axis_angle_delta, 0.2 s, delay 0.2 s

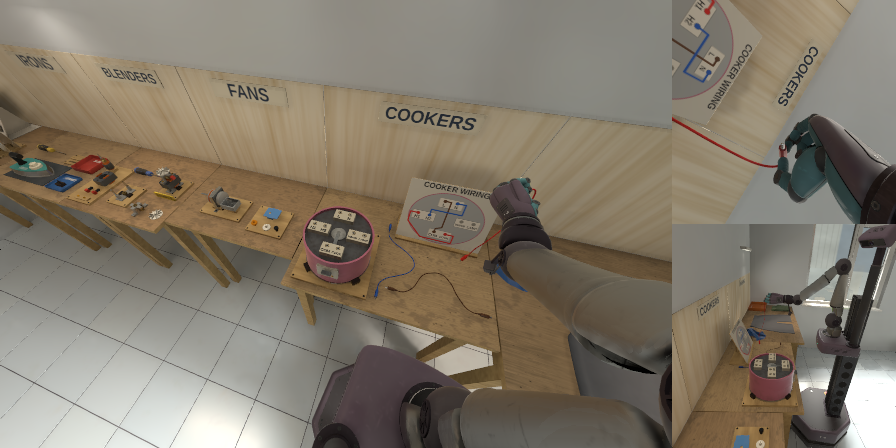R 565 -42 419, 84 -54 -8, 55 83 6, 1, tips 17 35 106, 19 56 108, 7 45 63, -10 43 56, -22 41 51. Base. Camera 9 188 795, 56 28 -78, 45 -89 0

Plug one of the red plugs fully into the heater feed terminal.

gripper: 0.0; thumb: 0.0 0.3 -0.2; index: 0.1 -0.6 -0.4; middle: 0.0 0.0 0.1; ring: 0.0 0.0 0.0; little: 0.0 0.0 0.0
base: 0.0 0.0 0.0
